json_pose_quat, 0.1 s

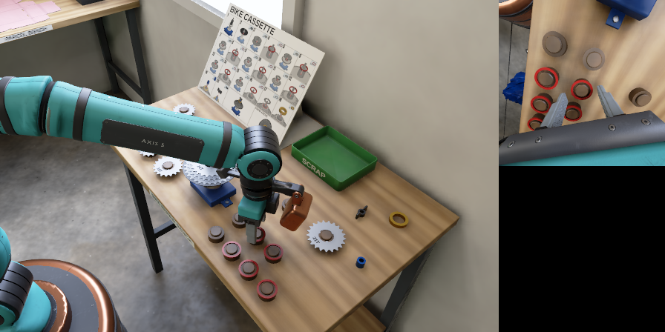R 541 -462 44, 0 0 -100, 92 40 0, 56. Base. Camera 97 -847 789, 54 49 -69, 68 -73 0
{"arm": {"position": [0.541, -0.462, 0.044], "rotation": [0.001, -0.547, -0.837, 0.002], "gripper": 0.056}, "base": [0.000, 0.000, 0.000]}

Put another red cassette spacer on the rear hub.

{"arm": {"position": [0.541, -0.462, 0.029]}}
